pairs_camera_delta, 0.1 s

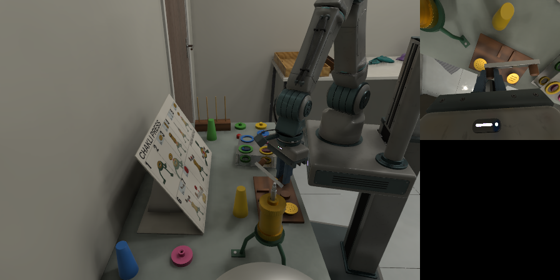R 210 106 772, 3 86 51, -44 -44 78, 17. Base. Camera 607, -4 -87 -50

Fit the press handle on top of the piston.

position x=-7 y=-20 z=-28 rotation rx=+4.5 ry=-18.2 rz=-18.2 grip=-17 | base forward=+0 left=+0 turn_left=+0.0
